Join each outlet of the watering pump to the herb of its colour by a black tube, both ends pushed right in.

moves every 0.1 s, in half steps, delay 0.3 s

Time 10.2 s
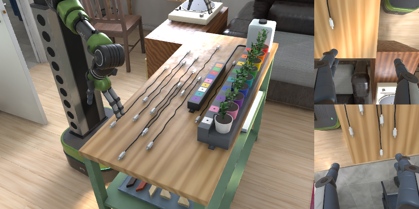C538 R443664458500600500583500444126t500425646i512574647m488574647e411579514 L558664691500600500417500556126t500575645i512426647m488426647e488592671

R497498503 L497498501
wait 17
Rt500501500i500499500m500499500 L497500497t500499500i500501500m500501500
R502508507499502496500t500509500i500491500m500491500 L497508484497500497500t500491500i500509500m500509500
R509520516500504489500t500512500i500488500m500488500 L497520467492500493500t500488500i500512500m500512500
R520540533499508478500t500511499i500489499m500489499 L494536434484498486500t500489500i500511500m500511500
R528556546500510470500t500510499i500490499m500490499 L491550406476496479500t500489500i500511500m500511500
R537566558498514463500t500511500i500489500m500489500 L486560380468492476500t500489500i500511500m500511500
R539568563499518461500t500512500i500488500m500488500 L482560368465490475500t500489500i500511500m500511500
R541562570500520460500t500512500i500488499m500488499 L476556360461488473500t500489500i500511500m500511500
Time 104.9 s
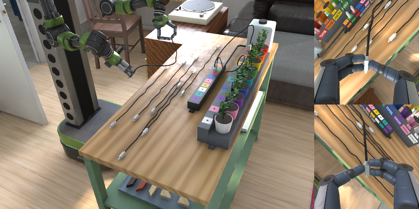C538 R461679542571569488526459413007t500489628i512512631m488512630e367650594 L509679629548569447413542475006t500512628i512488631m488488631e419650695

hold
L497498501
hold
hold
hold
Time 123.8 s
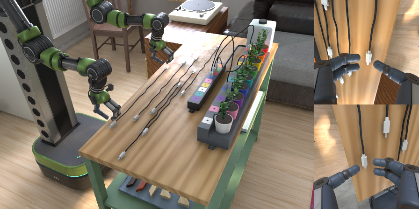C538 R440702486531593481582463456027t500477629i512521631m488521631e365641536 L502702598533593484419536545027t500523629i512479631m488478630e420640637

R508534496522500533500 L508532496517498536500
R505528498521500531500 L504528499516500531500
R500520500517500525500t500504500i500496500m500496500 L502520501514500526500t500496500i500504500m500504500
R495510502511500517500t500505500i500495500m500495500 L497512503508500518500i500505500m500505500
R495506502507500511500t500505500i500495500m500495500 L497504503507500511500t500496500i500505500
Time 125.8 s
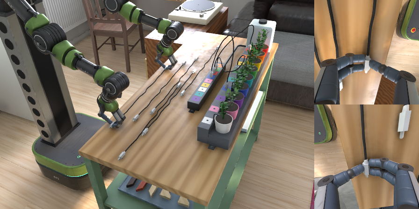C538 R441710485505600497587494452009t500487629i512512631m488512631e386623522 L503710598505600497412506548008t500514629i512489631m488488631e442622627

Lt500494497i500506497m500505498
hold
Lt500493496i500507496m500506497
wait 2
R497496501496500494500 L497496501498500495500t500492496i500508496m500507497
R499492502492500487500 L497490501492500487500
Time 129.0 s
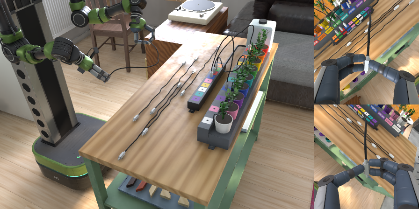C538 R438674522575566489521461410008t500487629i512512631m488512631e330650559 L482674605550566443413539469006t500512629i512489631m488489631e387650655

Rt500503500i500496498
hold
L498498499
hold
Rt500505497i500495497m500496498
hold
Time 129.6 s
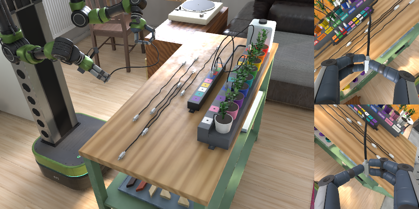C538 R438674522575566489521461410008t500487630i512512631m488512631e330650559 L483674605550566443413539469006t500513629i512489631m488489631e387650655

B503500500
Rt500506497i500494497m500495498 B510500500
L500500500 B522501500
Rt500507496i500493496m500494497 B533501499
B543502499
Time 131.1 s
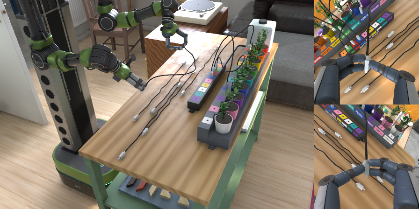C538 R482675499574566489521461410006t500488628i512512631m488512631e375650536 L528675582549566443413539470006t500513629i512489631m488489631e433650632

hold
hold
hold
hold
hold
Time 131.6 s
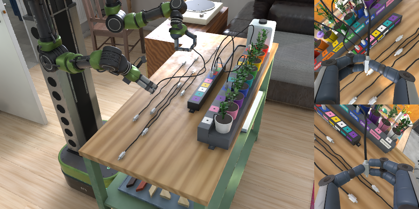C538 R488674496575566489521461410007t500488629i512512631m488512631e380650533 L533674579549566443413539470006t500513629i512489631m488489631e438650629

hold
hold
hold
hold
hold
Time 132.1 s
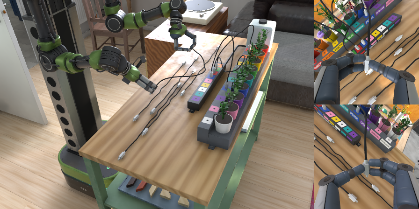C538 R489674496575566489521461410007t500488629i512512631m488512631e380650533 L534675579549566443413539470006t500513629i512489631m488489631e438650629

Lt500494497
hold
hold
R504498506501500496500 L500496487494500498500
R512498513505498493500 L503492467487502493500
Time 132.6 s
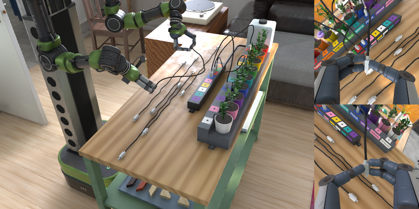C538 R488674496575566489521461410007t500488629i512512631m488512631e380650533 L534674579549566443413539470006t500513629i512489631m488489631e438650629

R528500523508496488500 L507484434472502488500
R542500532511494483500 L512476407459502483500
R553502540514494478500 L513466386448500479500
R562500548518494474500 L515460376440496478500
R564498553521494471500t500506497i500491494 L516456378435488479500
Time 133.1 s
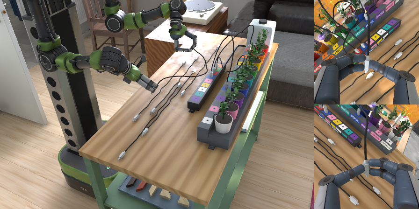C538 R491674498577563491521463410007t500488629i512512631m488512631e381650533 L535673573551559438414540467006t500513629i512489631m488489630e438650629

R566496553522496469500 L517456387432480482500
R566496553523498470500 L521462406435470487500
R567498552525502471500 L523474423437462492500
R563500548527504472500 L528498446445454499500
R560502545527508473500 L530522468451446506500
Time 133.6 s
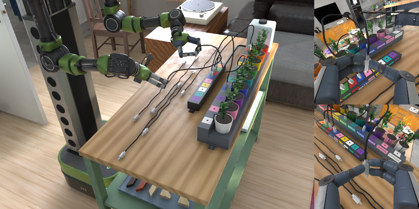C538 R505674509588547502517472406007t500488629i512512631m488512631e383650532 L539663547563519425424532444006t500513629i512489631m488489630e437650629

R556506539528510476500 L529552491463440514500
R556510535527512478500 L527576508474438518500
R556518528523510478500 L533590514486444521500
R558528521518508479500 L545588510496456518500
R563540514512504479500 L570568493499470510500
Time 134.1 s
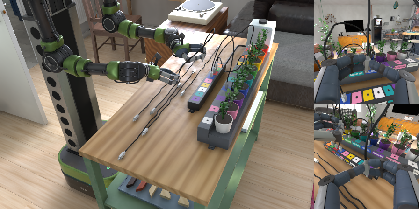C538 R516674517595532505510486401007t500488629i512512631m488512631e386650531 L546666540584500445445510417006t500513629i512489631m488489630e435650629

R568548507507502479500 L591546477499484502500
R567552503503502480500 L606526466497492497500
R562552499501502479500 L609516463498498495500
R551550499500502481500 L599510466498500493500
R540546500500502483500 L584506473498500493500t500492495i500507496m500507497
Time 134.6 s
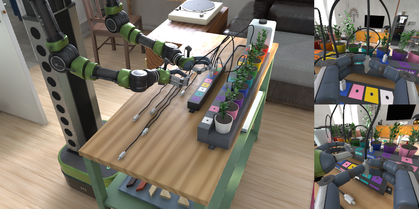C538 R529681521598518504505496400007t500488629i512512631m488512631e397649527 L558680540594505467467502406006t500513629i512489631m488489630e446649621

R527536501498502487500 L562502482
R515526499499502491500 L540500489
L521498495
hold
hold
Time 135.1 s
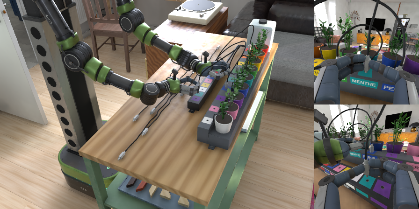C538 R539690521600506503503496400007t500488629i512512631m488512631e411645524 L576682534595501468468502405006t500512628i512489631m488489631e464643611

hold
hold
hold
hold
hold
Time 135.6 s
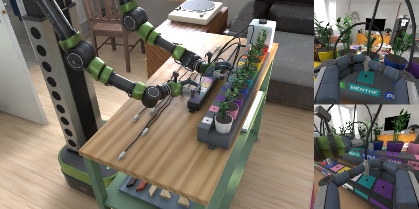C538 R539691521600504502503496400007t500488629i512512631m488512631e412644523 L578682534595501468468502405006t500512628i512489631m488489631e465642610

Rt500506498m500492495
R497502501 L497502501
R497508503 L497508501
R499514504 L498514499
R499514504 L498514499
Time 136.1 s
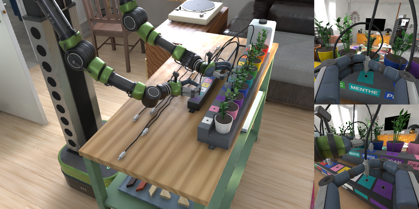C538 R539691521600505502503496400007t500487630i512512630m488511630e412644523 L578682534595501468468502405006t500512628i512489631m488489631e465642610

R499516502 L498514499
R497514501 L497512501
R496512501 L497512501
R496510501 L497510501
R496510501 L497510501
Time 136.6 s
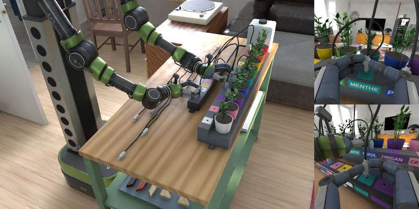C538 R539694521600504502503496400007t500487630i512512630m488511630e415643523 L578685534595501468468502405006t500512628i512489631m488489631e467641609

hold
L497508501500500500500
R497508501
hold
hold
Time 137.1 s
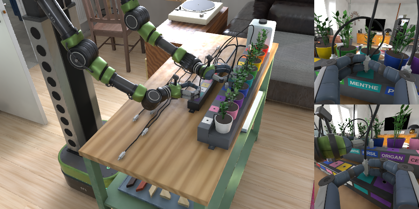C538 R539695521600504502503496400007t500487630i512512630m488511630e416643522 L578686534595500468468502405006t500512628i512489631m488489631e469640608

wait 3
R497506501501500503500t500513492i500487492m500489493 L497506501501498503500t500487492i500512493m500511493
R497506501502500505500t500520485i500482488m500483489 L498506499505498504500t500481486i500518489m500517489
R497508503t500521484i500481487m500482488 L498508499t500481485i500519488m500517488
R497512503502500505500t500519486 L497512501505500504500t500482486m500518488
R495516502t500517490i500480486 L497518503i500519487
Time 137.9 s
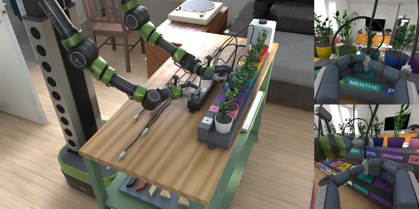C538 R539695521600505502503496400006t500488629i512512630m488511630e416643522 L578686533595501468468503405004t500510627i512489631m488489631e468641608

R493522502501500504500t500516490m500481486 L494524504503500503500
R490530503 L494530504
R490534503 L494534506
R489538502t500518486i500482489m500482488 L494536506
R490540503 L494538506
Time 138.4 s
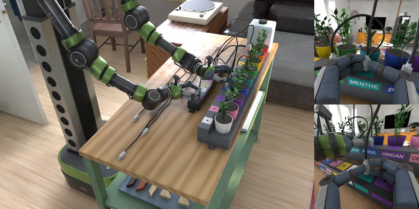C538 R539696521600506502503497400004t500490627i512512631m488512631e417642522 L578687533595502468468504405004t500510626i512489631m488489631e469640607

L494538506
R491534501
hold
hold
hold
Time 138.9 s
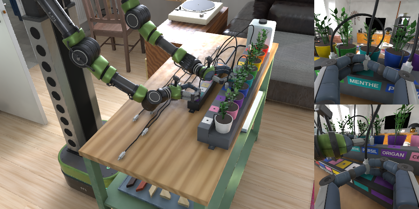C538 R539697521600506502503496400005t500491626i512512631m488512632e420641521 L578687533595501468468504405004t500510626i512489631m488489632e471639606

hold
hold
hold
R493518502501500503500t500514490i500486492m500486491 L497514503499500502500t500482487
R497502501500500500500t500505497i500495498m500495498 L497502501500500500500t500488492i500513491m500513491
R497500501t500499500i500501500m500501500 L499500502t500500499i500502496m500502496
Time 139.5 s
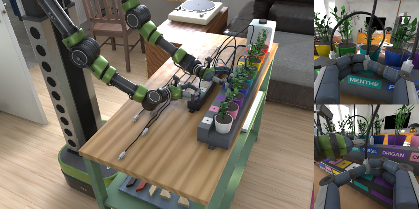C538 R539697521600506502503495400005t500491626i512512631m488512631e419641521 L578688533595501468468505405004t500510626i512489631m488489632e471639606

Rt500498500i500502500m500502500 Lt500508503i500494499m500494499
Rt500497500i500503500m500504500 L497500503t500510503i500493499m500493499
R496500501t500496500i500504500m500505500 L492500504t500510504i500493500m500492500
R485500501t500492502i500505500m500508500 L485498505t500505502i500495501
R475496499t500492503i500503500 L476496508t500501501m500495501
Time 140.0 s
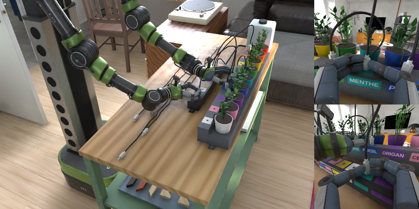C538 R539697521600506502503495400009t500488626i512515631m488513631e416643522 L578688533595501468468505405016t500518629i512483630m488484630e469640607

R460484500501500503500t500496502i500501499m500506499 L457486512501502503500t500499500i500500501
R446468502502498507500t500496501i500503499m500507499 L438476518502502507500t500502500i500498500m500495500
R437448503500498513500m500504500 L416466527504502508500
R435432504500496517500m500501500 L398462536503500510500
R435426502498498523500m500498500 L385460542502500507500i500498500
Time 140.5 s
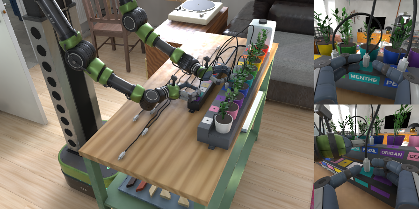C538 R535695521600507503503496400023t500480629i512519631m488522630e408646524 L573687534594503467467505406024t500520630i512480631m488478631e461644612

R436426496497500526500t500499500 L386454546501504504500i500499500m500501500
R434434483492502527500 L404438542501516496500
R431446467487502525500 L430420536503530491500m500502500
R427460455481502523500 L456414535511544487500m500502500
R423472443477502524500 L468424542522554487500
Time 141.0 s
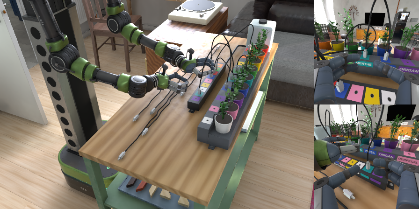C538 R522682521597523504505494400027t500477629i512521630m488522630e389650530 L552679541593508465464505407028t500523630i512478631m488476630e439650626

R419480437474504525500 L472450560534556493500
R415484434474506525500 L470480583546552502500
R415486435476508525500 L468508606555544511500
R416488438478510526500 L467528622562534518500
R421490442480512525500 L465538632562522522500
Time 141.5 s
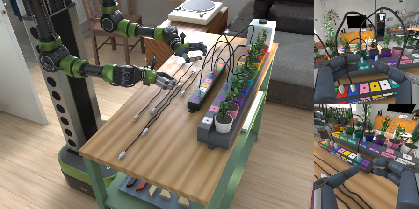C538 R505677508592540496505479402027t500477629i512521630m488522630e380650533 L543666552575513435434523428027t500523630i512478631m488478630e432650630

R430490447481512523500 L468538631557514525500
R445492459487510519500 L473532609545506523500
R459494472491508514500 L479524582534504518500
R476496483 L486514550
hold
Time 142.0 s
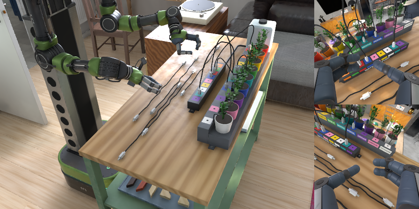C538 R492675498585551485503468405027t500477629i512521630m488522630e374650537 L537673573562545436422534448027t500523630i512478631m488478630e431650630

R494500498 L497502509
R496500501
hold
hold
B499500500
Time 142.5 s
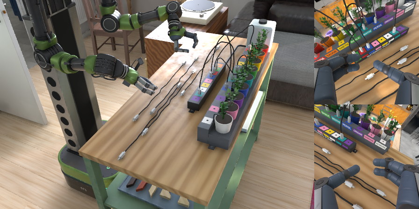C538 R489675496583554482502466406027t500477629i512521630m488522630e374650538 L536675580559554440419535452027t500523630i512478631m488478630e432650630

B492503500
B480508500
R496496505498500499500 B466514500
B455518500
B447521501
R496496505 B444522501
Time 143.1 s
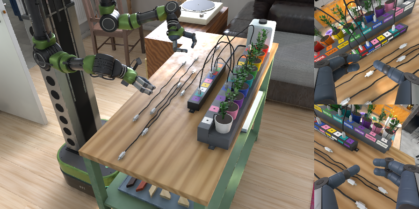C538 R485676501582554483502466406027t500477629i512521630m488522630e368650544 L531675585559554440419535452027t500523630i512478631m488478630e426650637

B447522501
B454519500
B465514500
B478509500
B491503500
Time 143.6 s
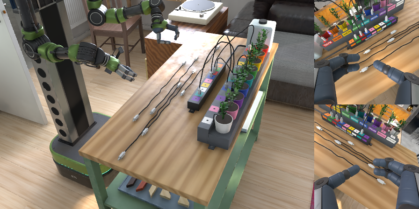C538 R465674526583553482502465406027t500477629i512521630m488522630e350650567 L511674610559553440420535452027t500523630i512478631m488478630e408650660

hold
hold
hold
hold
hold
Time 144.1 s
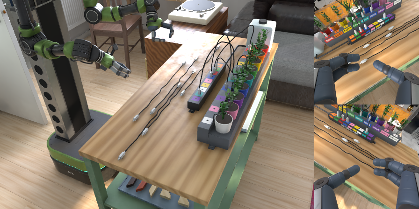C538 R462675529583554482502465406027t500477629i512521630m488522630e346650572 L508675614559554440420535452027t500523630i512478631m488478630e403650664

R499506496494496504500 L501508503507504498500
R506520483486492510500 L510522495516508497500
R515540463474484518500 L523542489530518494500
R521556448465476528500 L533556484543524492500
R521564435457468538500 L540564484553532489500
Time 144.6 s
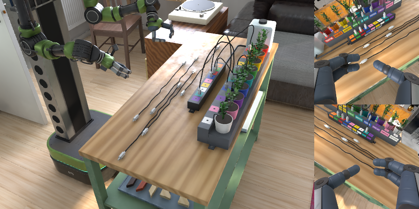C538 R462677529582555482506462408027t500477629i512521630m488522630e347650571 L508677614558556441419537455027t500523630i512478631m488478630e405650664

R519564430453464543500 L543564486559536489500
R514556424453462547500 L545556488561538490500
R511550423456462550500 L545548488563538491500
R506540419460464553500 L545538486565538491500
R502530418463464555500 L544530484565538491500
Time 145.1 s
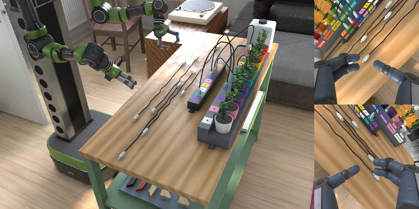C538 R466688517572567481533443424027t500477629i512521630m488522630e360650562 L515688611551570450416552486027t500523630i512478631m488478630e418649661

R496522422468468554500 L542522483562538493500
R495518430477472553500 L537518486558534498500
R496526447487478548500 L529526489547526506500
R498534465498486542500 L520534492535516515500
R495536483504492531500 L510536497524508517500
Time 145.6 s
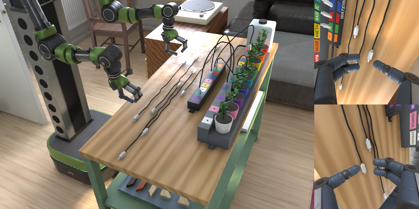C538 R466695501550584477568446451027t500477629i512521630m488522630e377646551 L524696609544585471420552531027t500523630i512478631m488478630e434645652

R496530494507498522500 L503530499515504516500
R496518499506500513500 L497518501
R497508501
hold
hold
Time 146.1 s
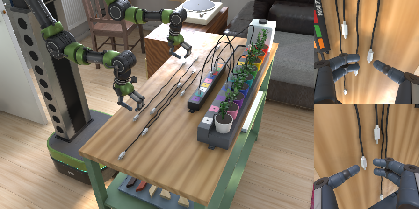C538 R465702497532593481581462455027t500477629i512521630m488522630e388641545 L527702608534593484419537545027t500523630i512478631m488478630e443640646

hold
hold
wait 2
R500498500
hold
hold
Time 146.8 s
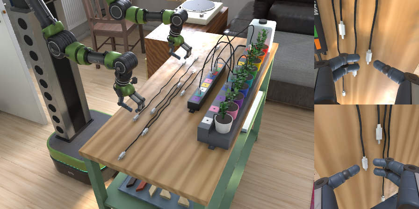C538 R466702497532593481581463455027t500477629i512521630m488522630e388640545 L527702608533593484419537545027t500523630i512478631m488478630e444640646

R498500499
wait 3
R499510496507500511500 L501512498506500513500
R501522492515498524500 L504524495512500526500
R503530491520498533500 L507532492518500534500
R505532491521498535500 L507532492519500536500
R502528494519500530500 L504528495516500533500
R499520497515500524500t500504500i500496500m500496500 L500520500512500526500t500495499i500505499m500504500
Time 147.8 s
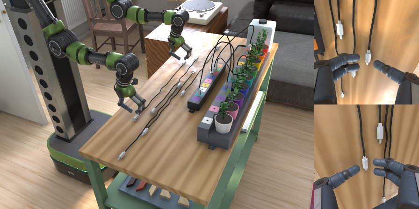C538 R465705496525596485584471454027t500477629i512521630m488522630e395636540 L527705608526596487416529546027t500523630i512478631m488478630e451635642

R496510501511500517500t500505500i500495500 L497512503508500518500t500494499m500505500
R495504502507500511500m500495500 L494504504507500511500i500505500m500505500
Rt500505500i500495500m500495500 Lt500495500i500505500m500505500
Rt500505500i500495500m500495500 L496498501501500503500t500495500i500505500m500505500
Rt500505500i500495500m500495500 L497498501t500495500i500505500m500505500
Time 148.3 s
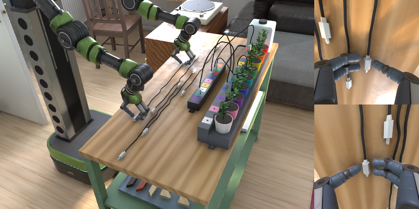C538 R466710495507600496588492452020t500481629i512518630m488518630e408623532 L528710607507600496413508548019t500518629i512482630m488482630e466622635

Rt500505500i500495500m500495500 Lt500495500i500505500m500505500
Rt500500501i500500501m500500501 Lt500501500i500505500m500499500
Rt500503498i500498499m500498499 Lt500497498i500501499m500502499
Ri500498498m500498498 Lt500496497i500501498
Rt500504497i500496498m500496498 Lm500503499
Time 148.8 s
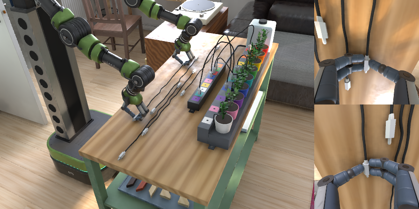C538 R466710495505600497588494452009t500487630i512512631m488513631e410621531 L527710607505600497412506548008t500513630i512488631m488487631e467620635

Rm500497499 Li500502499
Rt500503499 Lt500497499i500503499
hold
hold
hold
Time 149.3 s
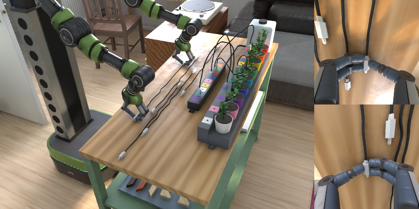C538 R466710495505600497588494452008t500487629i512512631m488512630e410621531 L527710607505600497412506548008t500512629i512487630m488487631e467620635

R495496502 L496496501t500496498m500503498
Li500504498m500504498
hold
Rt500505497m500497498 Lt500495498
R497498503 Lt500495497i500505497m500504498
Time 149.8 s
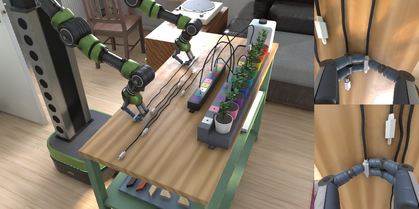C538 R466710495505600497588494452008t500487629i512512631m488512631e409622531 L527710607505600497412506548008t500512629i512487631m488487630e467621635

Ri500495498m500496498 Lt500494497m500505498
Li500506497
R499496502499500497500t500506497i500494497m500495498 L497496503499500497500
R499494502494500492500 L499494504496500492500t500493496i500507496m500506497
R499486502490500481500 L499488504491500484500
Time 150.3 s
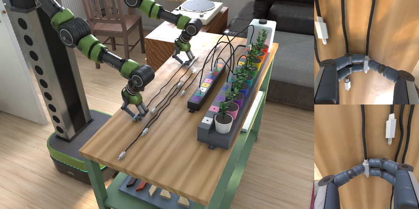C538 R466710495505600497588494452007t500487629i512512631m488512630e409622531 L527710607505600497412506548007t500512629i512487631m488488631e467621635

R497478503483500471500t500507496i500493496m500494497 L498476506486500474500t500492496i500508496m500507497
R492466510479504463500 L491466507480496467500
R487460519481510457500 L481458512474490467500
R484456533491520454500 L471458515465478473500
R486456544503528450500 L464458519457468483500
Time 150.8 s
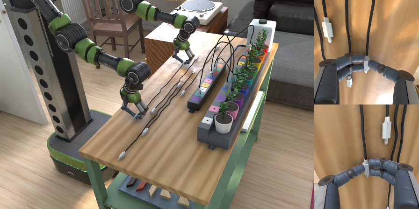C538 R466708495518598490586479453007t500488628i512512631m488512631e399633538 L528708607517598491414519547006t500511628i512487631m488488631e456631640

R486452557514536448500 L459454519449462488500
R483444564521540446500 L454446522443458492500
R476432572528542446500 L446432521440456495500
R472418577532540448500 L437416522439458497500
R466406581533538448500 L431404520439460497500
